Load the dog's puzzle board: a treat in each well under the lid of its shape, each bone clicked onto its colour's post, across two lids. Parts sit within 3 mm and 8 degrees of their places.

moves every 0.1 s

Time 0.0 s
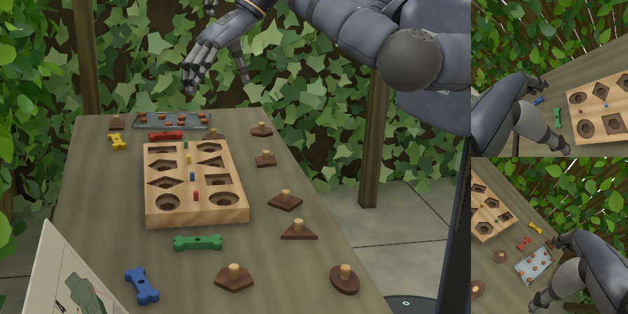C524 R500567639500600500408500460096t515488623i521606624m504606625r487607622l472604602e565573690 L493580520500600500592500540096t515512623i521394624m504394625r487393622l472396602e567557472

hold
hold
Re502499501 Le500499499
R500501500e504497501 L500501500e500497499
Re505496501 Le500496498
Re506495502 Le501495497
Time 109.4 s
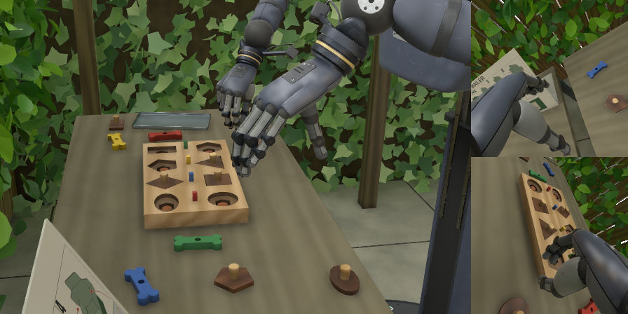C524 R505626593495600497453494412028t515526624i524568625m506569625r490541565l478539559e544545681 L517580434500600500595500532096t515512623i521394624m504394625r487393622l472396602e617548422

R516504538501489499500r500499501
R513506532500490500500
R510508526500490500500
R507510517500491500500
R504510508500493500500
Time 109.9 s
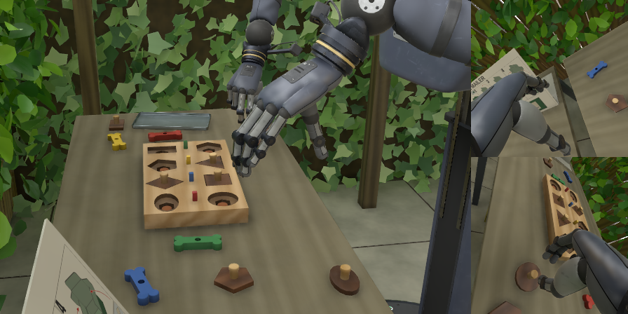C524 R511630607495600496470495405028t515526624i524568625m506569625r490540566l478539559e538518674 L517580434500600500595500532096t515512623i521394624m504394625r487393622l472396602e617548422

R502507503500496500500
hold
hold
hold
hold
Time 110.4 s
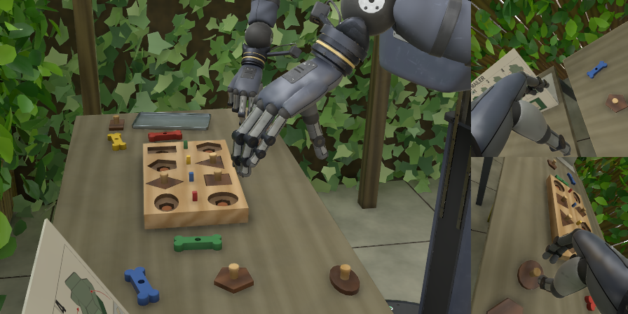C524 R511631607495600496472495404028t515526624i524568625m506569625r490540566l478539559e535518672 L517580434500600500595500532096t515512623i521394624m504394625r487393622l472396602e617548422

R500509500
R501517500t500502500i500497500m500497500
R501519501t501503500i499498500m500499500
R500517501i500497500m500497500
R500512500t500504500i500495500m500495500
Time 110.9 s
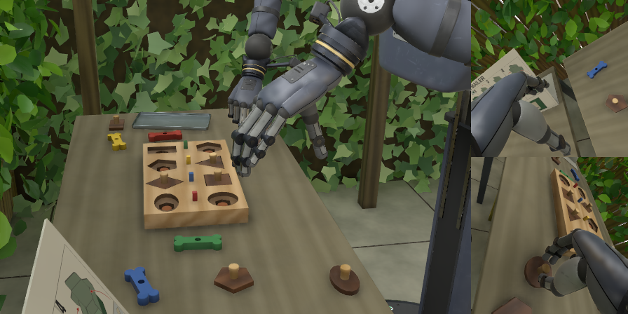C524 R511639607496600496472495404022t515529624i524565625m506566625r490540566l478539559e536527675 L517580434500600500595500532096t515512623i521394624m504394625r487393622l472396602e617548422

R500508500
Rt500503500i500495500m500495500
Rt500503500i500495500m500495500
Rt500503500i500495500m500495500
Rt500503500i500495500m500495500
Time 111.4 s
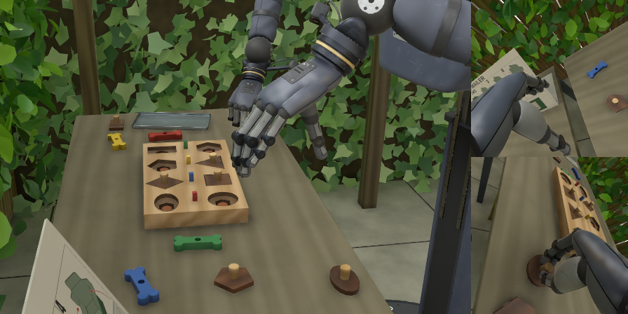C524 R511641608495600496472495404010t515533624i524558626m506558625r490540566l478539559e536529675 L517580434500600500595500532096t515512623i521394624m504394625r487393622l472396602e617548422

Rt500504500i500494500m500495500
Rt500501500i499499500m500499500
R500499500t500505498i499498498m500498498r500500499
R500492499t501510497i499497498m499497498r500500497l501500497
R500483497t501512496i499495497m499496497
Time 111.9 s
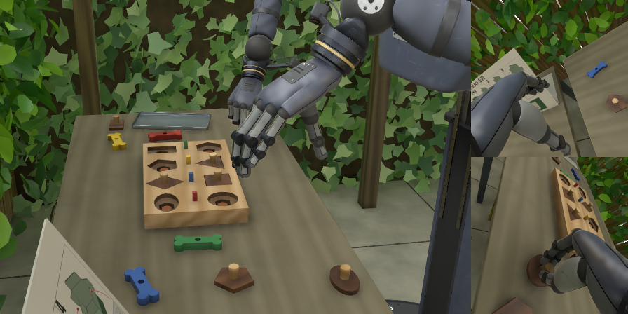C524 R511638607495600496472495404007t515534624i524556625m506557625r490540564l479539558e536528675 L517580434500600500595500532096t515512623i521394624m504394625r487393622l472396602e617548422

R498474488500501500500t501510497i499495498r500500497
R497470478i499494498m500495498r500500497l501501498
R496475468500501499500l501501498
R494483461r500500497l500500498e510542515
R494489465500501500500r500500497l500500498e525578524
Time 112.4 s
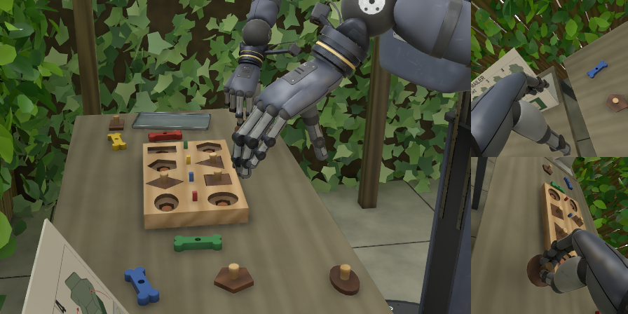C524 R509626592496600497470496405006t515535624i524555625m506557625r491540560l479540554e539531678 L517580434500600500595500532096t515512623i521394624m504394625r487393622l472396602e617548422

R496493476e533592518
R497496483499501501500r499501498l500501498e525576504
R498499484500501500500
R497499481
R497499482r500501498l500501499
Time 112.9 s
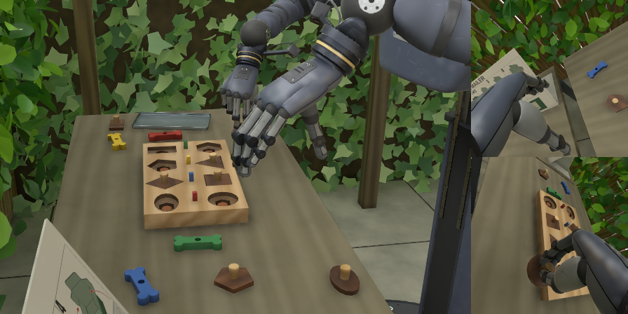C524 R507624582496600496469495405006t515535624i524555625m506557625r490541558l479541552e549568679 L517580434500600500595500532096t515512623i521394624m504394625r487393622l472396602e617548422

R496499475500501500500
R494499461500502500500
R493499450500502500500r500502499l500500499
R492499446
R491499446500501500500
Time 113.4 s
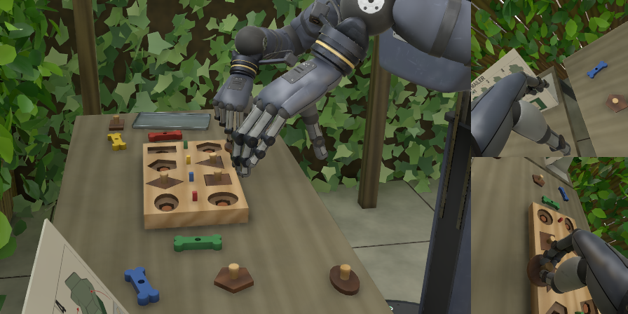C524 R503624558496600497467495406006t515535624i524555625m506557625r490543556l478542551e540593659 L517580434500600500595500532096t515512623i521394624m504394625r487393622l472396602e617548422

R492499447500502500500
R493500447499502501500
R493500448499502501500
R492501450
R493502453500502500500
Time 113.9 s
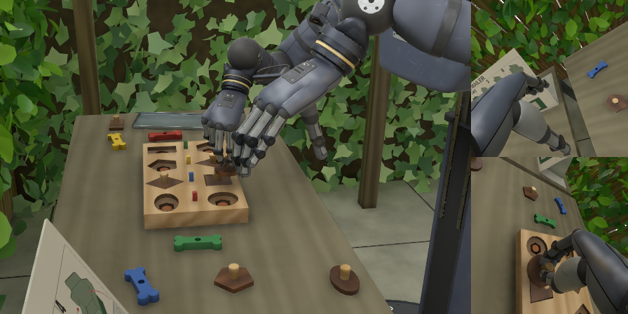C524 R498624530496600497464495407006t515535624i524555625m506557625r490543556l478542551e530604629 L517580434500600500595500532096t515512623i521394624m504394625r487393622l472396602e617548422

R494502460
R495503468499502501500
R497504478
R498505486
R499504493
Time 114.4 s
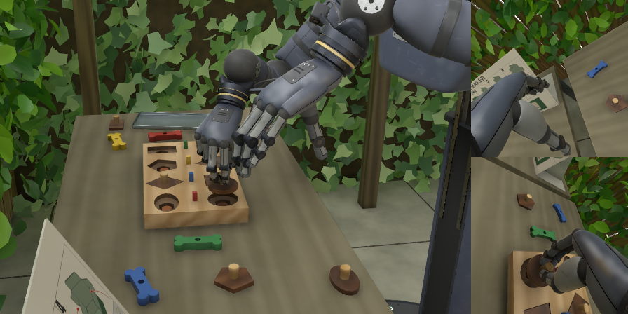C524 R496627516495600496461495408006t515535624i524555625m506557625r490543556l478542551e528606613 L517580434500600500595500532096t515512623i521394624m504394625r487393622l472396602e617548422

R500502497
hold
hold
hold
R500507501500498500500
R500513502499496500500
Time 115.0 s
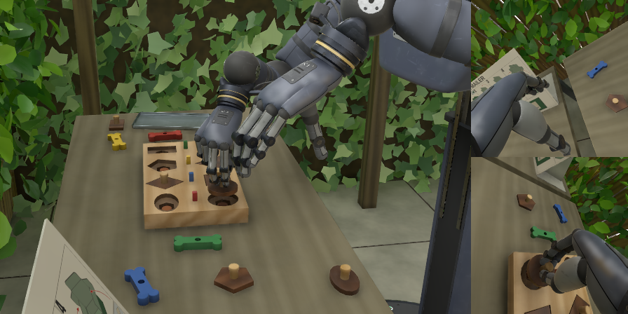C524 R496628516495600496462495407006t515535624i524555625m506557625r490543556l478542551e528606613 L517580434500600500595500532096t515512623i521394624m504394625r487393622l472396602e617548422

R500513502
R500509501500499500500
R500507500
R500506499
R500506500
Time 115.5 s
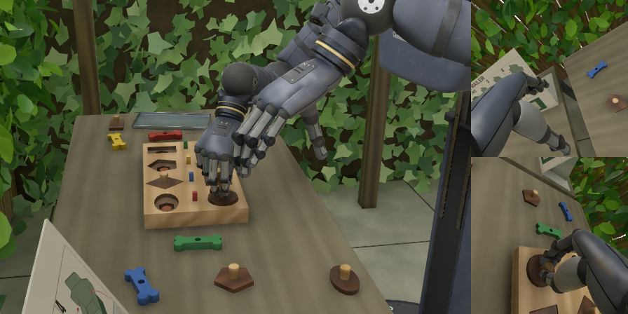C524 R496633516495600496465494406006t515535624i524555625m506557625r490543556l478542551e530607615 L517580434500600500595500532096t515512623i521394624m504394625r487393622l472396602e617548422

R500505500
R500503500
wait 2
Rt500505499i499498499m500497499
Rt501500500i500500501m500499500
Rt500498500i500502500m500502500
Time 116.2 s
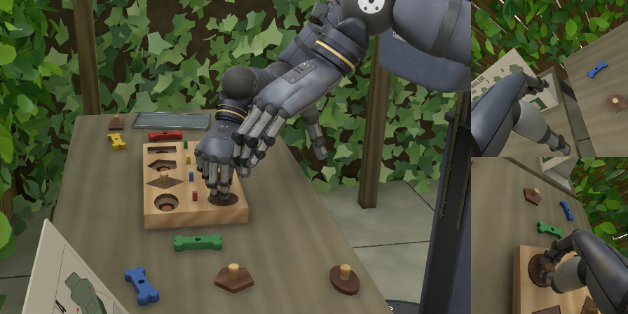C524 R496635516495600496465494407007t515534624i524556625m506557625r490543556l478542551e530607615 L517580434500600500595500532096t515512623i521394624m504394625r487393622l472396602e617548422

Rt500497500i500503500m500503500
Rt500497500i500503499m500504500
Rt500498500
Rt499500500i500504500m500503500r500499504l500499503
Rt500501500
